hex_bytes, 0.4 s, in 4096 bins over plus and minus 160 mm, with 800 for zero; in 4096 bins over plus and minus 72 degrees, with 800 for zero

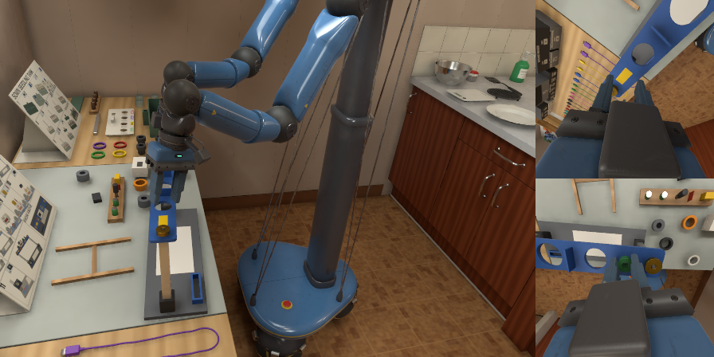R -245 554 1010, -19 98 -9, -45 0 89, 23. L -184 519 748, -16 97 -18, 77 24 59, 40. Base. Camera 813, 4 52 85, 100 -8 0

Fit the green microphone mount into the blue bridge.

7FA7FF82D800800800A0080080080080080080092E800800800
